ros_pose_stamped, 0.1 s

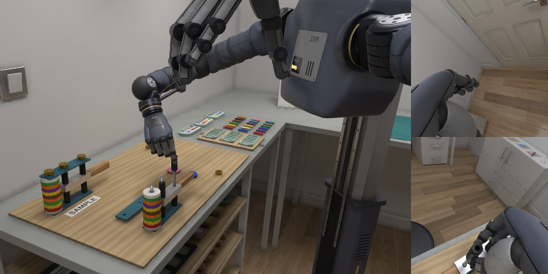R 426 -126 1017, -31 4 -95, 10 100 1, 5, tips 15 32 124, 16 59 126, 6 45 63, -11 43 56, -22 42 51. L 480 414 1362, 0 0 -100, -100 0 0, 96, tips 15 12 123, 21 -106 124, 4 -106 125, -13 -107 122, -28 -104 102. Camera 623 767 1423, -29 -89 -35, -96 29 4
right_pose: {position: {x: 0.4258, y: -0.1258, z: 1.0170}, orientation: {x: -0.048, y: -0.986, z: -0.014, w: 0.157}}
right_gripper: {position: 0.0048}
right_thumb: {thumb_x: 0.0148, thumb_y: 0.0321, thumb_z: 0.1241}
right_index: {index_x: 0.0157, index_y: 0.0586, index_z: 0.1255}
right_middle: {middle_x: 0.0065, middle_y: 0.0452, middle_z: 0.0625}
right_ring: {ring_x: -0.0106, ring_y: 0.0430, ring_z: 0.0562}
right_little: {little_x: -0.0219, little_y: 0.0418, little_z: 0.0509}
left_pose: {position: {x: 0.4800, y: 0.4141, z: 1.3619}, orientation: {x: 0.707, y: -0.707, z: 0.000, w: 0.000}}
left_gripper: {position: 0.0960}
left_thumb: {thumb_x: 0.0151, thumb_y: 0.0120, thumb_z: 0.1231}
left_index: {index_x: 0.0211, index_y: -0.1057, index_z: 0.1242}
left_middle: {middle_x: 0.0040, middle_y: -0.1062, middle_z: 0.1253}
left_ring: {ring_x: -0.0125, ring_y: -0.1069, ring_z: 0.1215}
left_little: {little_x: -0.0281, little_y: -0.1044, little_z: 0.1022}

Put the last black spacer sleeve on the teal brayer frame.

right_pose: {position: {x: 0.4259, y: -0.1259, z: 1.0170}, orientation: {x: -0.048, y: -0.986, z: -0.014, w: 0.157}}
right_gripper: {position: 0.0000}
right_thumb: {thumb_x: 0.0160, thumb_y: 0.0458, thumb_z: 0.1201}
right_index: {index_x: 0.0180, index_y: 0.0454, index_z: 0.1211}
right_middle: {middle_x: 0.0065, middle_y: 0.0452, middle_z: 0.0624}
right_ring: {ring_x: -0.0099, ring_y: 0.0424, ring_z: 0.0560}
right_little: {little_x: -0.0211, little_y: 0.0409, little_z: 0.0516}
left_pose: {position: {x: 0.4799, y: 0.4142, z: 1.3619}, orientation: {x: 0.707, y: -0.707, z: 0.000, w: 0.000}}
